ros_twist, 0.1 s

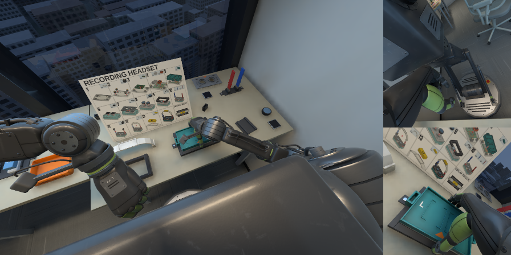R 383 -154 42, 0 -1 -100, 100 4 -1, 96, tips 15 -15 121, 21 110 121, 3 110 123, -13 111 120, -28 108 100. L 168 111 212, 0 0 -100, 95 33 0, 14, tips 15 -26 124, 15 -67 125, 6 -44 74, -10 -40 66, -22 -39 59. Base. Head -20 58. Camera 87 -24 623, 50 -18 -85, -34 -94 0

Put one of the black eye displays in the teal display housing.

right_twist: {linear: {x: 0.005, y: -0.001, z: 0.020}, angular: {x: 0.00, y: 0.00, z: 0.00}}
right_gripper: {position: 0.096}
right_thumb: {thumb_x: 0.000, thumb_y: 0.000, thumb_z: 0.000}
right_index: {index_x: 0.000, index_y: 0.000, index_z: 0.000}
right_middle: {middle_x: 0.000, middle_y: 0.000, middle_z: 0.000}
right_ring: {ring_x: 0.000, ring_y: 0.000, ring_z: 0.000}
right_little: {little_x: 0.000, little_y: 0.000, little_z: 0.000}
left_twist: {linear: {x: 0.000, y: 0.000, z: 0.000}, angular: {x: 0.00, y: 0.00, z: 0.00}}
left_gripper: {position: 0.014}
left_thumb: {thumb_x: 0.000, thumb_y: 0.000, thumb_z: 0.000}
left_index: {index_x: 0.000, index_y: 0.000, index_z: 0.000}
left_middle: {middle_x: 0.000, middle_y: 0.000, middle_z: 0.000}
left_ring: {ring_x: 0.000, ring_y: 0.000, ring_z: 0.000}
left_little: {little_x: 0.000, little_y: 0.000, little_z: 0.000}
cmd_vel: {linear: {x: 0.000, y: 0.000}, angular: {z: 0.00}}
head: {pan: 0.00, tilt: 0.00}
